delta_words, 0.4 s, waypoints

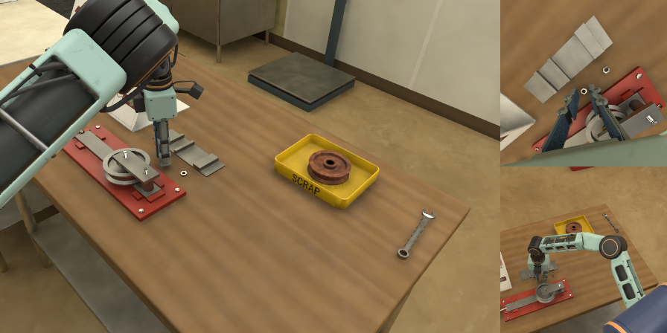R -166 592 756, 0 100 1, 36 1 -93, 25. Base. Camera 619, 4 63 77, 100 -6 0

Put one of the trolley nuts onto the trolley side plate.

R down 8
